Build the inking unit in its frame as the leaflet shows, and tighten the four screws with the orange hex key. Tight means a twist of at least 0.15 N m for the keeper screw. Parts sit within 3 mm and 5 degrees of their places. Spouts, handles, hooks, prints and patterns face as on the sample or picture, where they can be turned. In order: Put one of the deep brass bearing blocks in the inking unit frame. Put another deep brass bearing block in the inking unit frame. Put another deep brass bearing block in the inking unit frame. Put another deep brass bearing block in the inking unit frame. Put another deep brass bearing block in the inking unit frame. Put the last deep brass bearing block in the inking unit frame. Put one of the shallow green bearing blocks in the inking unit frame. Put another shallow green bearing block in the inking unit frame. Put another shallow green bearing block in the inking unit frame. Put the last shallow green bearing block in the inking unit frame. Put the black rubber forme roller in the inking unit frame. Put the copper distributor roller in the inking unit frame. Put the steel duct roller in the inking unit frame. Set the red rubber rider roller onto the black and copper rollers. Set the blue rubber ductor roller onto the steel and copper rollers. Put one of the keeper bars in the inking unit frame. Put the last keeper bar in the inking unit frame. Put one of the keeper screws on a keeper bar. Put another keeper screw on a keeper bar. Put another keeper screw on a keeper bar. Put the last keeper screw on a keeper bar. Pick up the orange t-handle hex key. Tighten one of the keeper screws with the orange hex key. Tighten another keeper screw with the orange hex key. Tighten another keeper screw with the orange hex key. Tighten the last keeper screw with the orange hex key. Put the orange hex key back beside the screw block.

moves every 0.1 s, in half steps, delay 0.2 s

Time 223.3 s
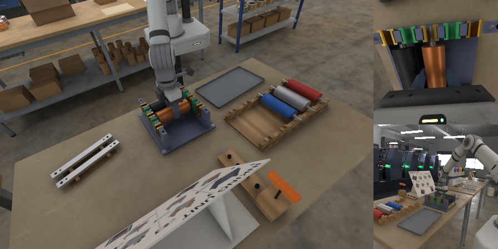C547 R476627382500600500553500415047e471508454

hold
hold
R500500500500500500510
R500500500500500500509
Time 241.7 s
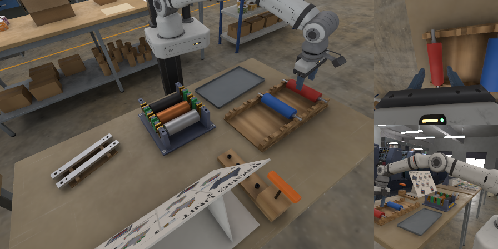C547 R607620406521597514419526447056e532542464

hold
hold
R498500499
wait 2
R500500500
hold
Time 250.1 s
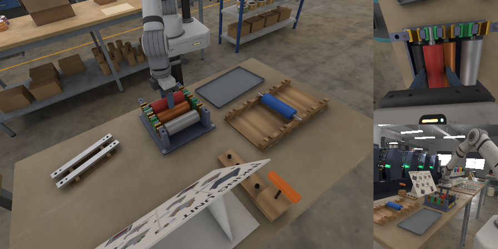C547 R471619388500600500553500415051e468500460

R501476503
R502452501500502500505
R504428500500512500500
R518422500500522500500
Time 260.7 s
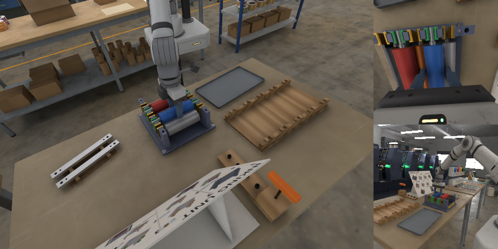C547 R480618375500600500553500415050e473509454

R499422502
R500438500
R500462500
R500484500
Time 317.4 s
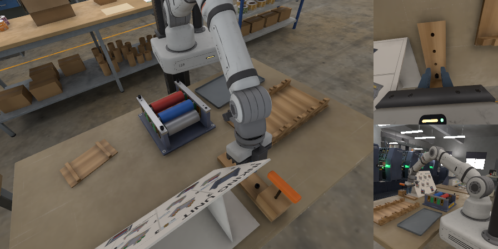C547 R535628314510598484585500553025e506527403

R516512474
R514514478
R507516486
R503514495
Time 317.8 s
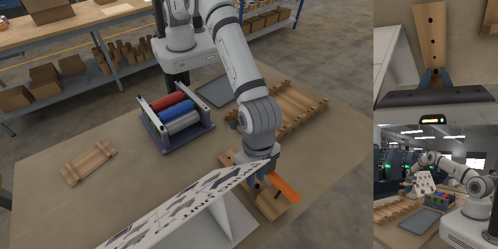C547 R539631309510598484585500553025e508536400

R500508500
R500502500
hold
R500500500500500500475
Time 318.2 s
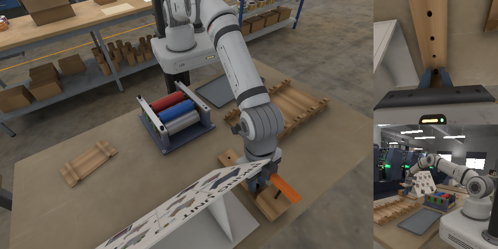C547 R539633308510598484585500553025e509538400

hold
hold
hold
hold
hold
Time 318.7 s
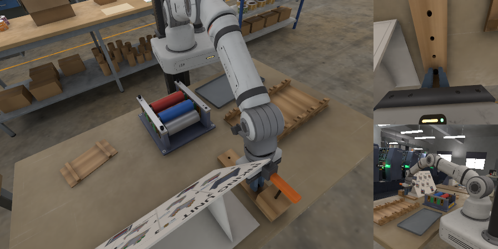C547 R539633308510598484585500553012e509538400

R500490500
R500476500
R499454502
R497432505500496500500
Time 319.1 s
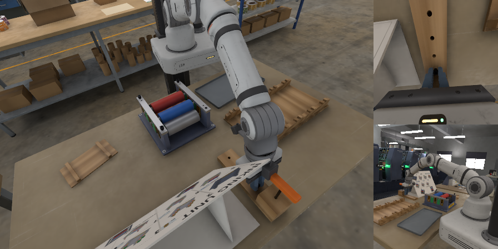C547 R539631308510598484585500553012e508537400

R492418516500494500500
R483410532500492500500
R473416552500490500500
R463436571501490498500
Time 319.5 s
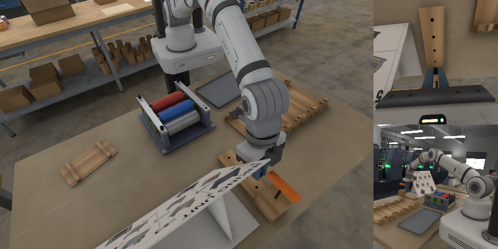C547 R537614311511598484583500556012e506524405

R459460584503490499500
R455482592502490501500
R453494595502492501500
R450498596500492500500
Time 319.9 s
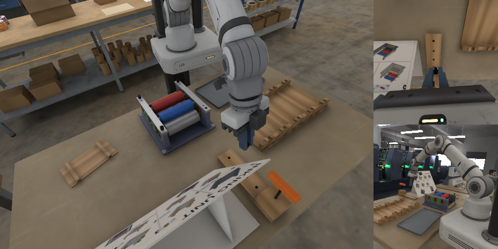C547 R529604329512598485578500563012e501503418

R450500596500490500500
R452502597502490501500
R452502597502490501500
R453502595502490501500
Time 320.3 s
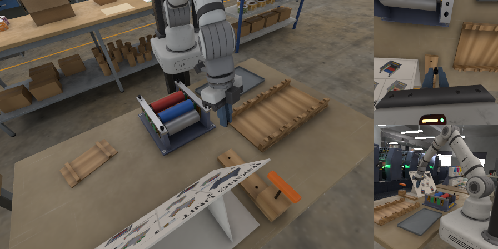C547 R518604350513598485574500568012e495490431

R456504585502492501500
R464506569501494498500
R474508550
R485508528502498501500
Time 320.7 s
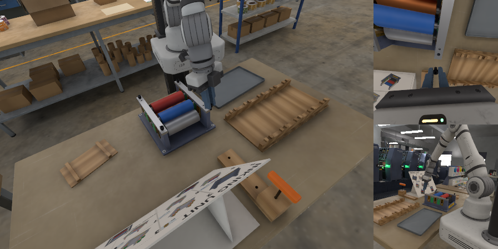C547 R509605368514598486569500572012e490482442

R495506513502498501500
R500504504
R499502502
hold
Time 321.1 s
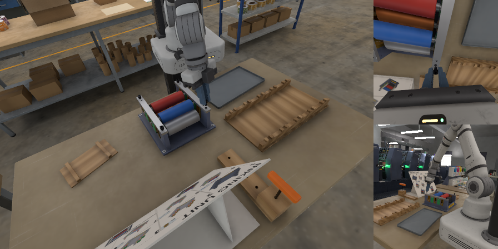C547 R507606372514598487568500573012e489481443

hold
R500502500
R500504500
R501508498
R501510498
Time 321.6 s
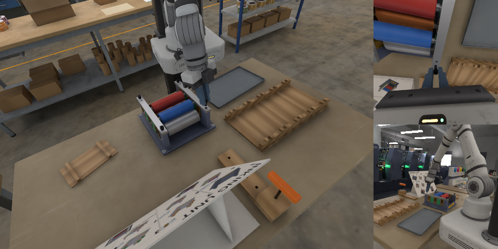C547 R507607372514598487568499573012e489481443

R501510498
R500510500
R500512500
R500512500
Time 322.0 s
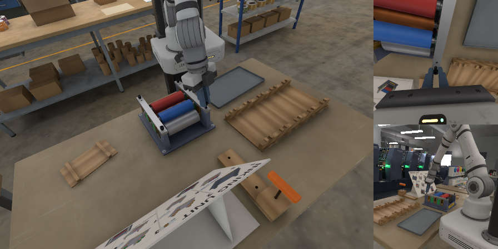C547 R507609372514598487568499573012e489482441

R500510500
R499510502
R499510502
R500500500
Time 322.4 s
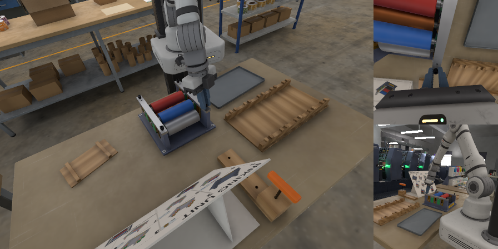C547 R507612372514598487568500573012e489483440

hold
hold
hold
hold
hold
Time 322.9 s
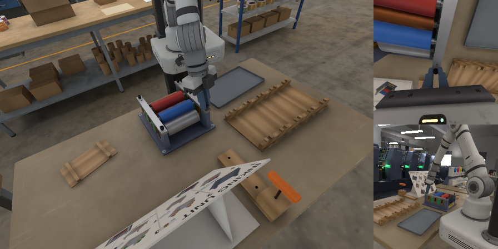C547 R507612372514598487568500573012e489483440

R499500502500500500510
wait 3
R500498500
R500490500
R500482500
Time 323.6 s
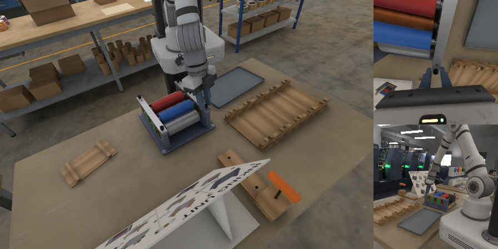C547 R507612372514598487568500573022e489483440

R500482500
R500488500
R500494500
hold
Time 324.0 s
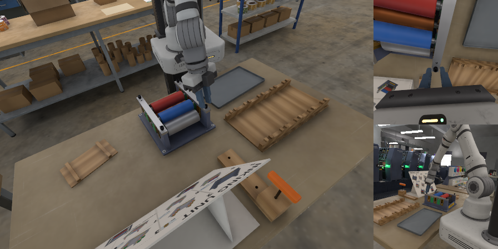C547 R507609372514598487568500573022e489482442

hold
hold
R500494500
R500480500e499482502
R500464500e500466500
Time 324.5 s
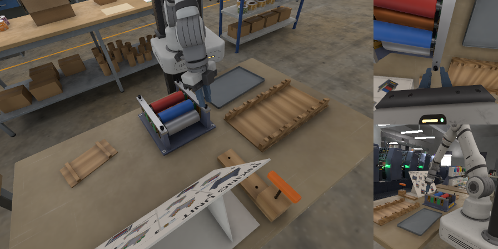C547 R507608372514598487568500573022e489481442

R500460500e501458498
R500468500e502464496
R500482500e502478496
hold
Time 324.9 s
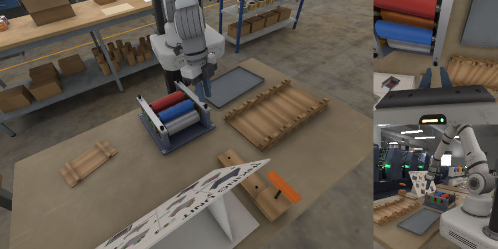C547 R507600372514598487568500573022e489473442

hold
hold
hold
R500498500
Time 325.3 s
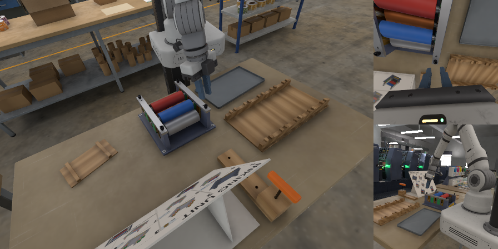C547 R507599372514598487568500573022e489473442

B503500500
B512500500
B522500500
B530500500
B536500501
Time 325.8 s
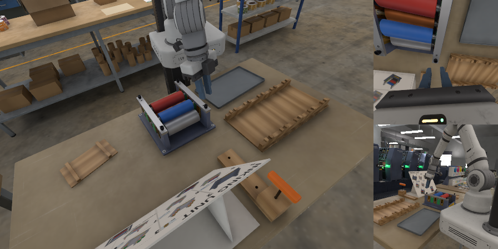C547 R508599369514598487568500573022e491473437

B537500501
B534500501
B527500501
B518500501
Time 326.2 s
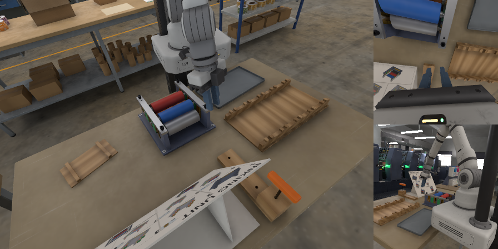C547 R514599354514598487568500573022e496473423

hold
hold
hold
hold
